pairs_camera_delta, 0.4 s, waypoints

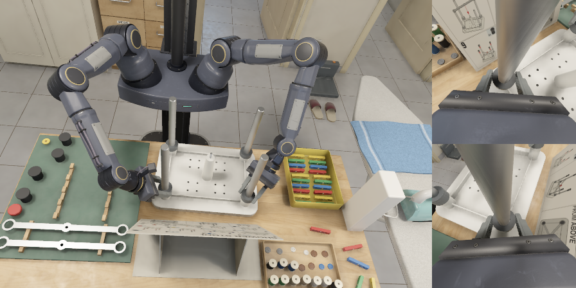R -182 155 1096, 55 25 80, 40 75 -52, 49. L 116 186 1120, -55 81 19, -75 -58 32, 49. Base. Camera 1061, 13 -60 -79

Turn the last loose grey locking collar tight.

R: rotation rx=-4.8 ry=+23.0 rz=+30.3 grip=-4 | L: position x=+0 y=+1 z=-1 rotation rx=-4.9 ry=+23.5 rz=+30.7 grip=-4 | base forward=+0 left=+0 turn_left=+0.0
